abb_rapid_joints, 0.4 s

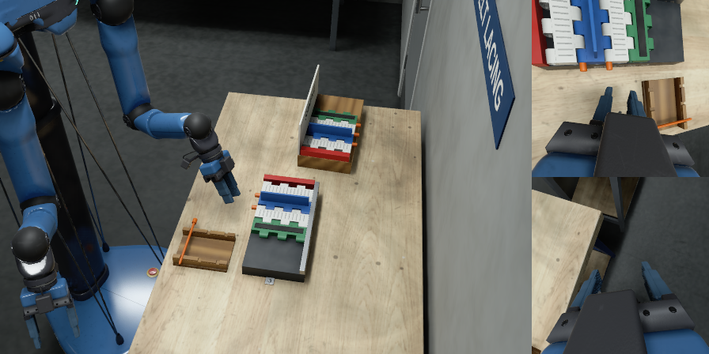R joints 45 -2 127 0 -95 0, 376 -512 965, 35 -35 -87, -71 -71 0, 73. L joints -19 -1 120 -2 -87 22, 502 75 936, 50 -14 -85, 0 -99 17, 29. Torso joints 705. Base. Camera 1130 -978 2150, -32 66 -68, 90 44 -1
T_ROB_R: MoveAbsJ [45.1,-1.6,126.9,0.1,-95.3,-0.1], vmax, fine, tool0;
T_ROB_R: g_MoveTo 73.2;
T_ROB_L: MoveAbsJ [-19.3,-0.8,119.6,-1.8,-87.2,21.7], vmax, fine, tool0;
T_ROB_L: g_MoveTo 28.9;
Set_torso [704.6];
Set_base [0.0,0.0,0.0];

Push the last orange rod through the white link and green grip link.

T_ROB_L: MoveAbsJ [-21.7,-3.4,125.0,4.2,-91.6,-10.6], vmax, fine, tool0;
T_ROB_L: g_MoveTo 30.6;
Set_base [-0.2,0.0,0.0];
